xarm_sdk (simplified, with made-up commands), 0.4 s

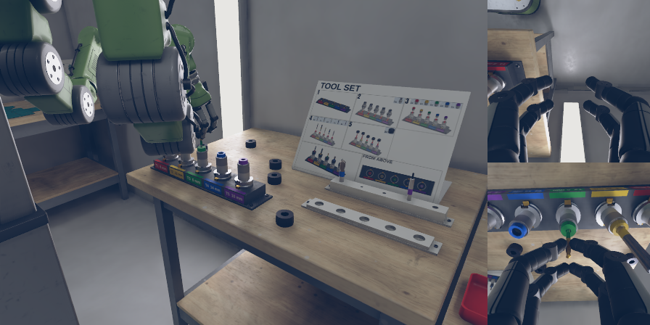R 431 101 157, 26 0 -97, 0 100 0, 1, tips 18 -9 146, 18 9 147, -18 6 146, -18 -6 145. L 359 457 160, 14 0 -99, 0 100 0, 42, tips 18 29 146, 18 -29 146, -18 -29 147, -18 29 147. Base. Camera -162 -595 425, 68 63 -38, 66 -75 -4
right.set_servo_cartesian([430.9, 100.8, 156.7, 179.8, 15.0, -179.9])
right.set_gripper_position(8)
right.move_thumb(18.5, -8.6, 146.4)
right.move_index(18.4, 8.5, 146.6)
right.move_middle(-18.4, 6.0, 145.5)
right.move_ring(-18.4, -6.1, 145.5)
left.set_servo_cartesian([359.5, 456.9, 159.6, 180.0, 8.0, 179.9])
left.set_gripper_position(284)
left.move_thumb(18.3, 29.1, 146.3)
left.move_index(18.4, -29.1, 146.1)
left.move_middle(-18.4, -28.8, 146.6)
left.move_ring(-18.4, 28.9, 146.6)
base.move(0.0, 0.0, 0.0)

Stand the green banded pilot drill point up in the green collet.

right.set_servo_cartesian([431.2, 100.2, 157.2, 179.8, 15.0, -180.0])
right.set_gripper_position(52)
right.move_thumb(18.5, -12.7, 146.7)
right.move_index(18.4, 12.1, 146.9)
right.move_middle(-18.4, 9.5, 146.0)
right.move_ring(-18.4, -9.6, 145.9)
left.set_servo_cartesian([359.7, 456.8, 159.6, 179.9, 7.9, 179.9])
left.set_gripper_position(286)
left.move_thumb(18.3, 29.2, 146.3)
left.move_index(18.4, -29.3, 146.1)
left.move_middle(-18.4, -29.1, 146.6)
left.move_ring(-18.4, 29.2, 146.6)
